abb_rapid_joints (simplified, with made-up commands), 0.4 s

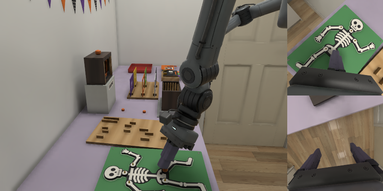R joints 71 4 -108 82 -67 -16 -47, 391 30 22, 0 1 -100, 57 -82 -1, 94. L joints -10 102 -67 109 -8 -35 -11, 153 666 41, 12 46 -88, 96 -26 0, 0. Torso joints 574. Base. Camera -149 1039 441, 66 -65 -37, -70 -71 -1
T_ROB_R: MoveAbsJ [70.7,3.6,-108.2,81.9,-67.4,-16.4,-46.9], v10, fine, tool0;
T_ROB_R: g_MoveTo 94.0;
T_ROB_L: MoveAbsJ [-9.8,102.2,-67.1,109.0,-7.5,-34.7,-10.9], v10, fine, tool0;
T_ROB_L: g_MoveTo 0.0;
Set_torso [574.4];
Set_base [0.0,0.0,0.0];

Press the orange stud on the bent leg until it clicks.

T_ROB_R: MoveAbsJ [70.9,3.8,-108.0,82.3,-67.7,-16.3,-46.6], v10, fine, tool0;
T_ROB_L: MoveAbsJ [-9.8,102.3,-67.2,108.5,-7.4,-33.5,-10.8], v10, fine, tool0;
Set_torso [572.8];
